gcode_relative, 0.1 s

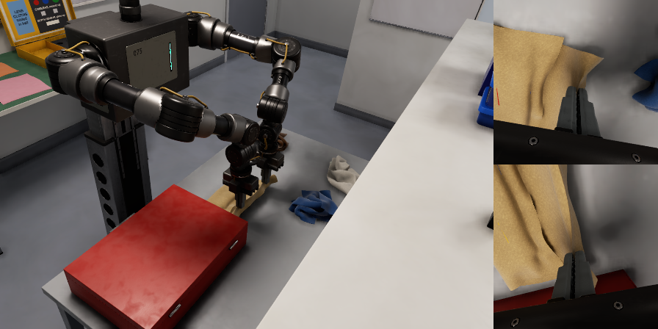R 521 -34 71, 6 0 -100, 100 -1 6, 2. L 523 127 72, 5 0 -100, 100 -1 5, 2. Base. Camera 1002 -835 941, -40 69 -60, 83 55 7

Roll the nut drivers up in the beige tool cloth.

T1 G91 G1 X-10.2 Y-0.1 Z7.4 A0.2 B-0.9 C0.0 S1.0
T2 G91 G1 X-10.3 Y0.0 Z7.7 A0.0 B-1.1 C0.0 S0.0
